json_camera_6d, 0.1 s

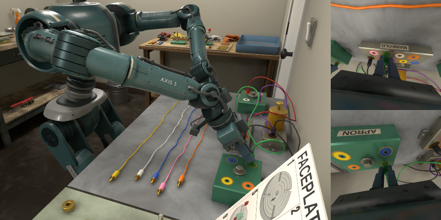R 220 121 675, 61 75 27, 15 -44 88, 11. L 229 50 883, 52 85 5, 54 -37 75, 12. Base. Camera 484, 0 -90 -44
{"right": {"position": [0.220, 0.121, 0.675], "rotation": [-0.778, 0.498, 0.383, 0.154, -0.440, 0.885], "gripper": 0.011}, "left": {"position": [0.229, 0.050, 0.883], "rotation": [-0.663, 0.363, 0.654, 0.541, -0.371, 0.755], "gripper": 0.012}, "base": [0.000, 0.000, 0.000]}

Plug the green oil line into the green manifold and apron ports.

{"right": {"position": [0.218, 0.150, 0.690], "rotation": [-0.814, 0.451, 0.366, 0.154, -0.439, 0.885], "gripper": 0.000}, "left": {"position": [0.227, 0.078, 0.899], "rotation": [-0.694, 0.309, 0.650, 0.541, -0.372, 0.754], "gripper": 0.000}, "base": [0.000, 0.000, 0.000]}
